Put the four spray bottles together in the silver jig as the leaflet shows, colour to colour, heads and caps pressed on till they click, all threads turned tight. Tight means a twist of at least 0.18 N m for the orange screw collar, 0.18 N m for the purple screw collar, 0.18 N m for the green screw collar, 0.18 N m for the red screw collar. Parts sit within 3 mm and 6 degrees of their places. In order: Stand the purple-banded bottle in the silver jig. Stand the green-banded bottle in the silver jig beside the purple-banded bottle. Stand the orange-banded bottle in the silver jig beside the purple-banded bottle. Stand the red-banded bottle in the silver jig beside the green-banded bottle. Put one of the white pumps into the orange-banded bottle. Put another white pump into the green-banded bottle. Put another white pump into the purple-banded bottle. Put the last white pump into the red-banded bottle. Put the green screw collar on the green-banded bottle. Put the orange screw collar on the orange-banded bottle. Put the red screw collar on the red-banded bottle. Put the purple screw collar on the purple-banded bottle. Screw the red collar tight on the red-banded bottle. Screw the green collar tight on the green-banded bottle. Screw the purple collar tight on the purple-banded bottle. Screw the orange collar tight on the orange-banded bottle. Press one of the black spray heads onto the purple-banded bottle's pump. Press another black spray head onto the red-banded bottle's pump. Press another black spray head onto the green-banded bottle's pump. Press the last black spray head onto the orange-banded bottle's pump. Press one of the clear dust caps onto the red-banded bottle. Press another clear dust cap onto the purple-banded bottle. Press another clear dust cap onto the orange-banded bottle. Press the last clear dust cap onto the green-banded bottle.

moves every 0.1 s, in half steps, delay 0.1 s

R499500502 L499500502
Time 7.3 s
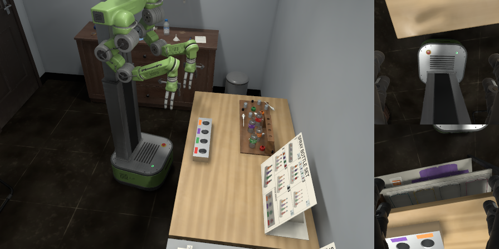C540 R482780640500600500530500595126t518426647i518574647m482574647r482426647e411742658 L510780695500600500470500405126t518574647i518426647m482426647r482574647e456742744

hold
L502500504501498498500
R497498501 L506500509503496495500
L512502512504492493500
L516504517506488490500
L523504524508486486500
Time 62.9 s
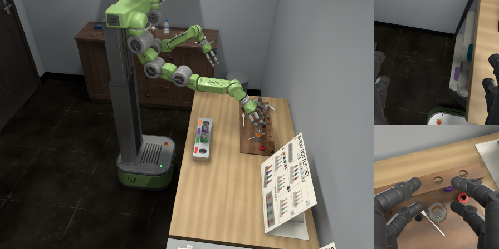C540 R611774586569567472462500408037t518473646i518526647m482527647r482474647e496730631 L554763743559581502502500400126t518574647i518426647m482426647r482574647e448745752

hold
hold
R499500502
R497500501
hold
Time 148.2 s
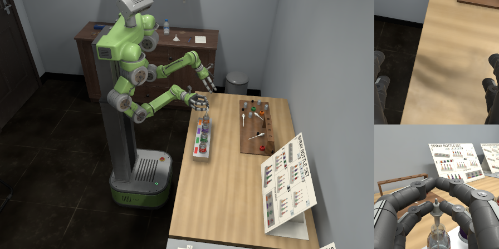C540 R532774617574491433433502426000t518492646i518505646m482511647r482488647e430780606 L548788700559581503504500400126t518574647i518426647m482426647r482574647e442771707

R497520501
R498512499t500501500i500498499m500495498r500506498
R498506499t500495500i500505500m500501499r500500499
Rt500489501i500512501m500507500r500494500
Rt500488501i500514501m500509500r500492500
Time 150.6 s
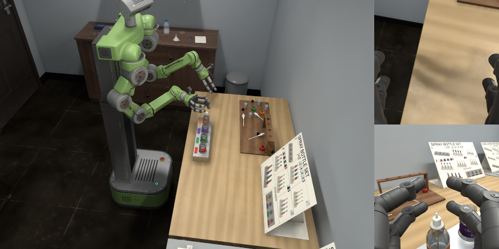C540 R532769616574491433433502426025t518480646i518520647m482521647r482480647e430778606 L548788700559581503504500400126t518574647i518426647m482426647r482574647e442771707

R498454499
R498478499
hold
hold
B499499503
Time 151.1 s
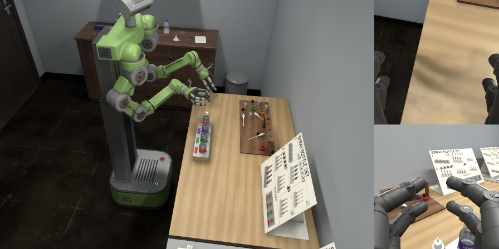C540 R532761616574491433433502426025t518480646i518520647m482521647r482480647e430777606 L548788700559581503504500400126t518574647i518426647m482426647r482574647e442771707

B496495513
R498498499 B493491528
B490486543
B487481554
B484478563
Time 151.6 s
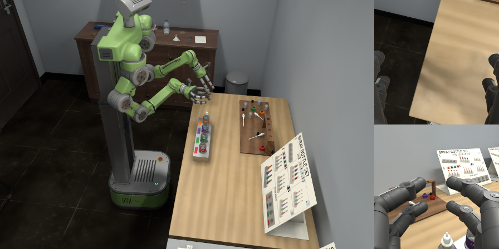C540 R532761624580491441441502420025t518480646i518520647m482521647r482480647e432777603 L539788709558581508514500401126t518574647i518426647m482426647r482574647e431771704

B483477569
B483476572
B483476571
R500500500 B484477566
B486480558
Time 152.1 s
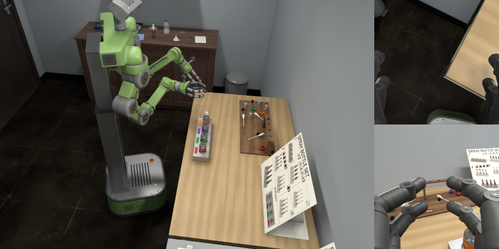C540 R527760642593491463463502407025t518480646i518520647m482521647r482480647e436777596 L512788726554581523539500408126t518574647i518426647m482426647r482574647e410771693

B488484549
B491488537
B494493522
hold
hold
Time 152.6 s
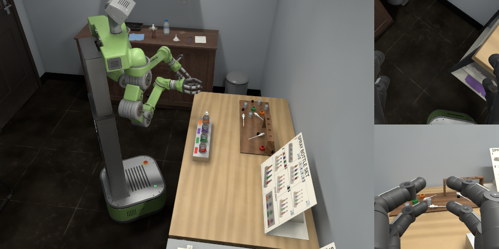C540 R523760651597491477477502403025t518480646i518520647m482521647r482480647e439777593 L496788732550581531552500414126t518574647i518426647m482426647r482574647e401771687

hold
hold
hold
hold
R501500498504502500500t500498500i500502500m500502500r500498500
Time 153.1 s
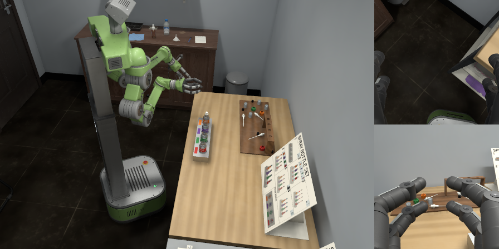C540 R523761651597491477477502403025t518480646i518520647m482521647r482480647e439777593 L497788732550581530552500414126t518574647i518426647m482426647r482574647e401771687

R506500499512504503500
R513500498522508506500
R518502497531510510500
R525504497542514512500
R532504494553518514500
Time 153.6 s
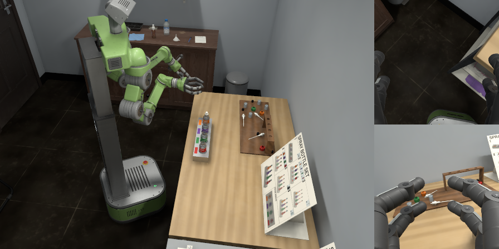C540 R526761651596499471471516405028t518478646i518522647m482523647r482478647e440777598 L497788732550581530552500414126t518574647i518426647m482426647r482574647e401771687

R537506493562522517500
R542506493568526519500
R545506492570530520500
R543508491568532519500
R543508491568536516500
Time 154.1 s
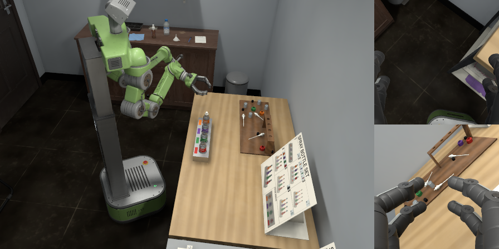C540 R537764649585534460448557437029t518478646i518522647m482523647r482478647e449774612 L497788732550581530552500414126t518574647i518426647m482426647r482574647e401771687

R541508490565540512500
R540508492563544513500
R540510492561548512500
R540512492558550512500
R541512490558552512500
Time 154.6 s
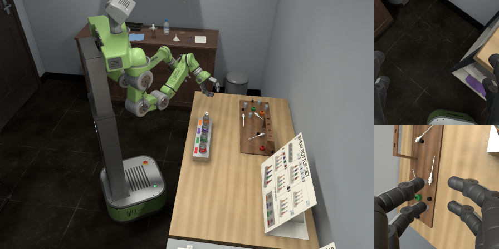C540 R548769647563567462428569503029t518478646i518522647m482523647r482478647e463765622 L497788732550581530552500414126t518574647i518426647m482426647r482574647e401771687

R541512490555556513500
R540512489553558514500
R539514491551558513500
R539516491549560512500
R537514490547562515500
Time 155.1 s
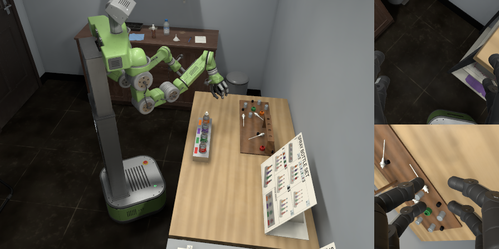C540 R560774645533592478445538574029t518478646i518522647m482523647r482478647e481748621 L497788732550581530552500414126t518574647i518426647m482426647r482574647e401771687

R538516488544562516500
R538518488542564516500
R537518490541564518500
R537518490541564518500
R537520490540566520500e545484469
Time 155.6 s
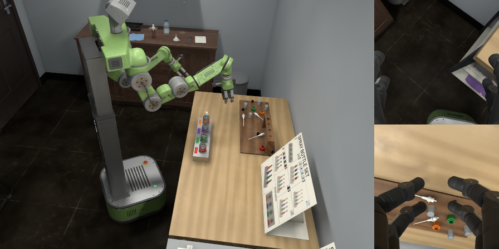C540 R570779643511599503498497600029t518478646i518522647m482523647r482478647e494737615 L497788732550581530552500414126t518574647i518426647m482426647r482574647e401771687

R537520490537566523500e549500469 Le502500501
R537522490536564525500e548506468 Le502498501
R537524490538562526500e543510465 Le502496501
R537524490537562528500
R535524489535564531500
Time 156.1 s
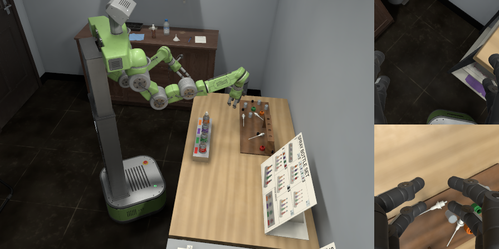C540 R580785641498594535559473576029t518478646i518522647m482523647r482478647e507736606 L497788732550581530552500414126t518574647i518426647m482426647r482574647e401770687

R534526491534562533500
R534528491536562534500
R534528491536560534500
R530526493532556532500
R526522495528550527500
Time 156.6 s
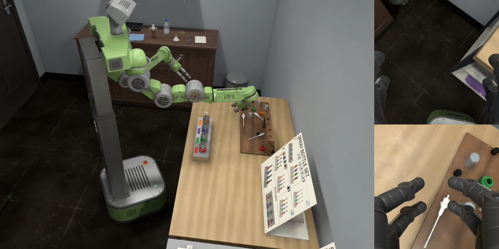C540 R590792639498576565596484522029t518478646i518522647m482523647r482478647e515734597 L497788732550581530552500414126t518574647i518426647m482426647r482574647e401770687

R519520495522540521500
R514516497518530516500
R510510499513520510500
R506506499506512506500
R500502500503506502500
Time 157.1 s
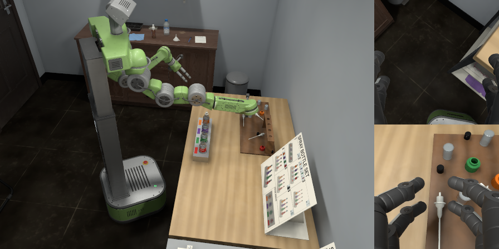C540 R595795638507565576600500492029t518478646i518522647m482523647r482478647e516736593 L497788732550581531552500414126t518574647i518426647m482426647r482574647e401770687

hold
hold
R497498501498500499500
hold
hold
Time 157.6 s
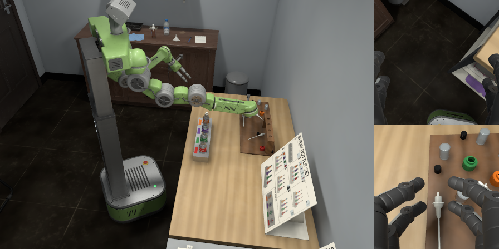C540 R596796638508564576599501489029t518478646i518522647m482523647r482478647e516737593 L497788732550581531552500414126t518574647i518426647m482426647r482574647e401770687

hold
hold
R493496503
hold
hold
hold
